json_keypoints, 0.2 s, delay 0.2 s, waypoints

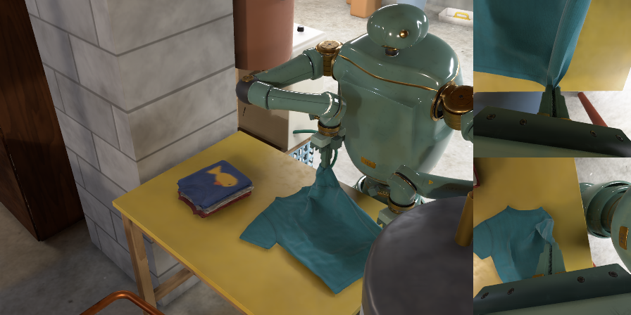R 332 -45 147, 0 -1 -100, -100 2 0, 3. L 394 266 70, 0 -1 -100, -98 17 0, 4. Base. Camera 1382 776 1098, -52 -63 -58, -75 66 -3
{"right": {"points": [332.5, -43.8, 266.6, 343.7, -44.8, 146.6, 321.0, -44.3, 146.6]}, "left": {"points": [394.8, 266.7, 190.1, 382.9, 267.9, 70.2, 406.1, 263.9, 70.1]}, "base": [0.0, 0.0, 0.000]}

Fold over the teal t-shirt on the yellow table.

{"right": {"points": [320.8, -26.7, 266.3, 330.5, -27.7, 146.3, 310.5, -27.2, 146.4]}, "left": {"points": [393.9, 280.8, 190.0, 383.5, 281.8, 70.0, 403.2, 278.3, 70.0]}, "base": [0.0, -0.4, -0.001]}
